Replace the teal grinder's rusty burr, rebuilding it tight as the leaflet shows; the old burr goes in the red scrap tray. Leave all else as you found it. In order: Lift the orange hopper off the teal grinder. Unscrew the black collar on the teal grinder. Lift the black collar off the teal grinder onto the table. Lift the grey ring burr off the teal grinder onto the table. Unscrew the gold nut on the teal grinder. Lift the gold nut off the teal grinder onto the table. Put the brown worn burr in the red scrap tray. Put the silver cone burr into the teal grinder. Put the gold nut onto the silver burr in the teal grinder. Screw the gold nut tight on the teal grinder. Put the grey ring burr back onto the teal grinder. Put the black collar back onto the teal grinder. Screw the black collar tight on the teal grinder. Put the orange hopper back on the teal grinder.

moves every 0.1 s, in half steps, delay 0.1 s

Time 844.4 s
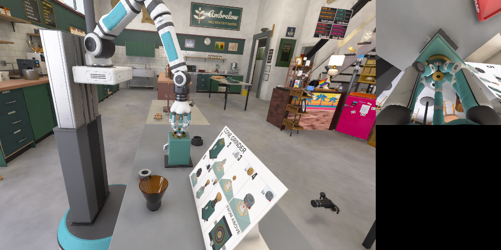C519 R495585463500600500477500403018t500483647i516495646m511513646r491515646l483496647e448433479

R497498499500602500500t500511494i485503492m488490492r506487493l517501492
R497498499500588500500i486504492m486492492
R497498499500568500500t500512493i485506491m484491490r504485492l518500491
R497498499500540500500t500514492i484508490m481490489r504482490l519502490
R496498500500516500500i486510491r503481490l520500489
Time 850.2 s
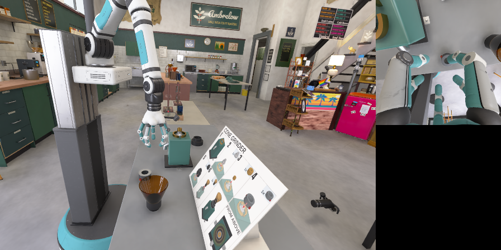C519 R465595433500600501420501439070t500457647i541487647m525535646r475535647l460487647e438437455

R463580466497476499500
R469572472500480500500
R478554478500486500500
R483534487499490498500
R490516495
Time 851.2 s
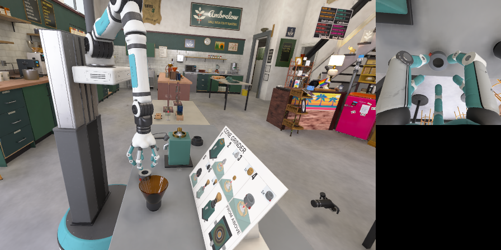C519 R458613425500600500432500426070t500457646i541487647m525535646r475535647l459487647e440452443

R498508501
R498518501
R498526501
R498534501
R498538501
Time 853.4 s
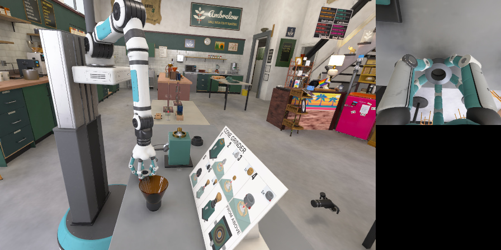C519 R457627425500600500432500426048t500468646i532489646m519526646r481526646l470491646e443464440

R503464505500498500500
R509446511500494500500
R517426520500490500500
R524412528500488500500
R528406532500486500500
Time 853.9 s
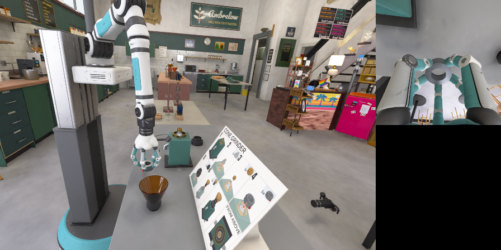C519 R461611429500600500437500422048t500468646i532489646m519526646r481526646l470491646e442450447

R532406537500482500500
R535404539502480499500
R539406542502480499500i473511487m483479487r518477486l527506487
R543410544500480500500
R546418549500478500500
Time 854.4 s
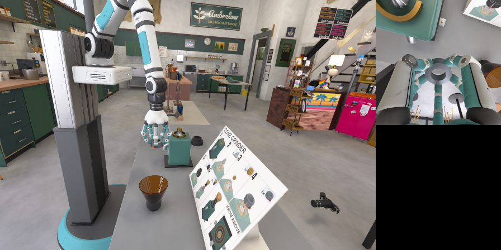C519 R472586440500600500453500412048t500468646i532490646m518526646r481526646l470491646e438430463

R552428555500474500500
R556440562501472502500
R561456566503470501500
R562472565502470499500
R554492554502476499500
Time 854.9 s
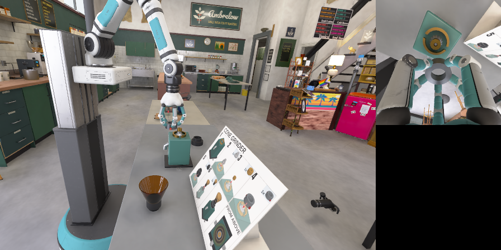C519 R488572457500600500478500402048t500468646i532490646m518526646r480526646l469491646e438423478

R539510542500482500500
R522524524500488500500
R509530511
R501532502
R498528501501500497500t500519491i474511486r519478486
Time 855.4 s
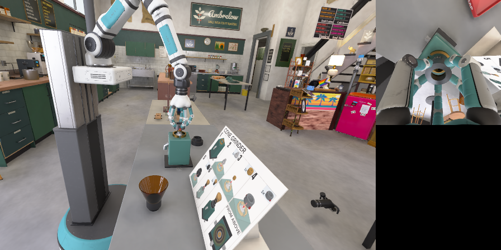C519 R494579463499600500487500401048t500468646i532490646m518526646r480526646l469491646e445429480

R497518499
R497510499
hold
hold
hold
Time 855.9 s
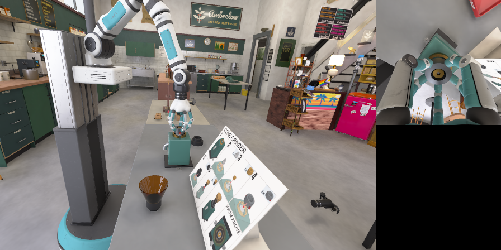C519 R495583463500600500487500401048t500468646i532490646m518526646r480526646l470491646e447431479

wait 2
R498500501
R498502501
R498504501r520479486l527507486
R497506499
R497508499
R499506498
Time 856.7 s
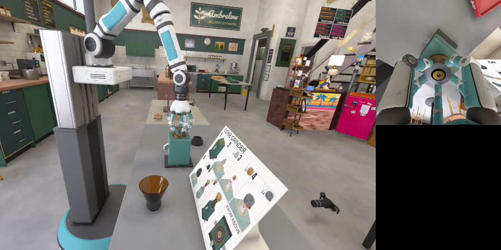C519 R495585463500600500487500401048t500468646i532490646m518526646r481526646l470491646e448432479

R499506498
R497506499
R498506501
R498504501
hold
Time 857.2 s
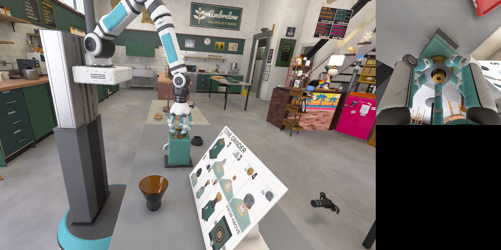C519 R495587463500600500487500401048t500468646i533490646m518526646r481526646l470491646e450434478

hold
R499498498500502500500t500514494i479509491m488484491r515484491l521505491
Rt500505499i493503498m496494498r505494498l507502498
R497498499500502500500t500499500i501500500m500500501r500500501l500500501
Rm500501500r500501500l499500500
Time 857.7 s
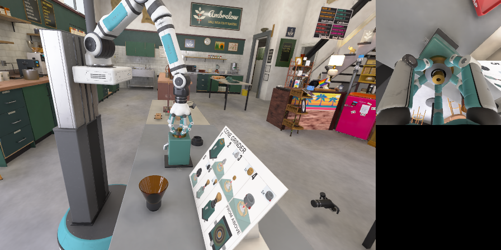C519 R495587463500600500486500401050t500467647i533490647m519527647r480527647l469491647e450434478

Rt500499499r500500499
Ri500500499m500500499r500500499l500500499
Rt500498499i502499499m501502499r499502499l498499499
Rt500493500i506498499m504506499r496506499l493497499
Rt500491501i508497500m506508500r494508500l491496500
Rt500494501i505498501m505506501r496506501l493497501
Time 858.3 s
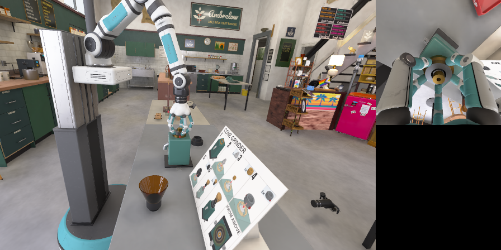C519 R495587463500600500486500401060t500461646i538488646m522531646r477531646l464489646e450434478

Rm502503501r498502501
R500496500m501500500
R500490500i499500500
R498482501
R497470502
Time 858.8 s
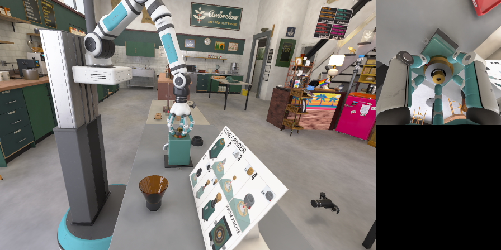C519 R495586463500600500486500401070t500457647i541487647m525535646r474535647l459487647e449433479

R501460509500496500500
R508454525500490500500
R515460545500484500500t500497500i502499500m502503500r499502499l498499500
R521472567500478500500t500493500i506498500m504505500r497505499l494498500
R528490581500472500500t500490500i509497500m505508500r495508500l491497500
